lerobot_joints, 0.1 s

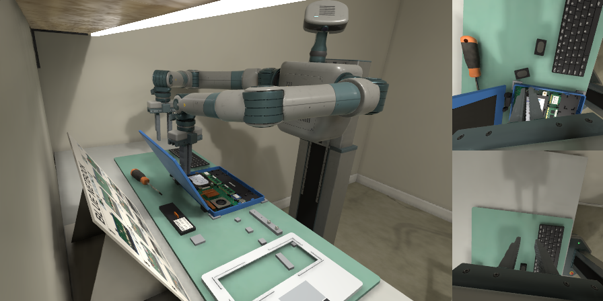R joints 81 64 -78 111 -93 94 -42, 547 -390 102, 0 0 -100, -100 2 0, 38. L joints 88 0 -98 85 89 -82 -167, 562 -128 42, 0 0 -100, -95 -30 0, 8. Torso joints 672. Base. Camera 955 699 462, -54 -77 -34, -83 55 6
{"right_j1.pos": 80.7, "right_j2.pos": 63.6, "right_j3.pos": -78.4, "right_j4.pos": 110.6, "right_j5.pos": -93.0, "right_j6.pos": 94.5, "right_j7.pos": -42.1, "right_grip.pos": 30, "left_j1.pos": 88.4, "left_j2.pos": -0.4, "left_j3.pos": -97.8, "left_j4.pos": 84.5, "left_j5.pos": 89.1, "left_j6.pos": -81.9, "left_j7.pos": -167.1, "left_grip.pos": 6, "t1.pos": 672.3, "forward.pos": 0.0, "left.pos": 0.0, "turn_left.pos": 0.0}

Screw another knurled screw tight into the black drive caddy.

{"right_j1.pos": 80.8, "right_j2.pos": 63.6, "right_j3.pos": -78.4, "right_j4.pos": 110.6, "right_j5.pos": -93.0, "right_j6.pos": 94.5, "right_j7.pos": -42.1, "right_grip.pos": 30, "left_j1.pos": 88.3, "left_j2.pos": -0.5, "left_j3.pos": -97.8, "left_j4.pos": 84.4, "left_j5.pos": 89.0, "left_j6.pos": -82.0, "left_j7.pos": -170.5, "left_grip.pos": 0, "t1.pos": 672.3, "forward.pos": 0.0, "left.pos": 0.1, "turn_left.pos": 0.0}
